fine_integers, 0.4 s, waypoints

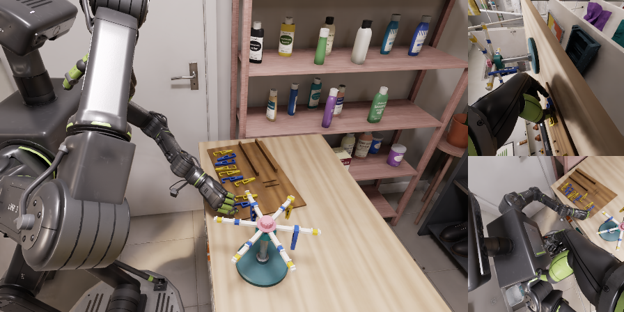R 173 -92 526, -82 1 -57, 42 68 -60, 49, tips 15 15 124, 21 79 125, 4 79 125, -12 80 122, -27 82 110. L 464 100 19, 77 23 -60, -28 96 1, 14, tips 15 -27 124, 15 -68 126, 6 -43 74, -10 -40 66, -21 -39 59. Base. Camera 437 -623 759, 3 81 -59, 100 -2 2
17346,-9229,52627,-8917,-20207,4572,4925,1457,1501,12405,2100,7941,12518,406,7911,12469,-1245,7958,12174,-2750,8189,10953,46421,9995,1946,-3085,22013,1627,1379,1524,-2665,12429,1486,-6765,12577,635,-4323,7419,-968,-4029,6596,-2150,-3895,5929,0,0,0

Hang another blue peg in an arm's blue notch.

17296,-9182,52641,-8921,-20143,4554,4956,1462,1474,12408,2097,7965,12505,403,7921,12483,-1247,7943,12172,-2757,8251,10910,46393,10068,1932,-3103,21915,1583,551,1493,-3172,12425,1585,-6065,12578,639,-4327,7399,-972,-4045,6597,-2131,-3886,5926,65,53,2
